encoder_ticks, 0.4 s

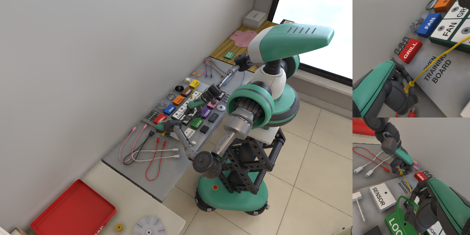R joints 57 27 -89 116 21 -53 72, 345 130 895, -5 32 -95, 83 55 14, 1, tips 18 35 106, 20 58 107, 7 45 63, -10 43 56, -22 42 51. L joints 8 67 -31 114 41 -43 21, 437 286 835, 3 6 -100, -94 35 -1, 1, tips 18 -35 106, 18 -58 108, 7 -45 63, -10 -43 56, -22 -42 51. Torso joints 317. Base. Camera -98 951 1942, 37 -55 -75, -83 -56 0
2699,2359,1031,3373,2284,1440,2862,1,18,35,106,20,58,107,7,45,63,-10,43,56,-22,42,51,2139,2809,1699,3342,2517,1554,2293,1,18,-35,106,18,-58,108,7,-45,63,-10,-43,56,-22,-42,51,317,0,0,2048

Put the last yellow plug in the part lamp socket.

2592,2412,1089,3393,2245,1518,2987,0,19,44,101,21,48,102,7,45,63,-11,43,55,-21,41,51,2139,2809,1699,3343,2516,1553,2293,0,19,-44,102,20,-48,102,7,-45,63,-10,-43,56,-21,-42,51,317,0,0,2048
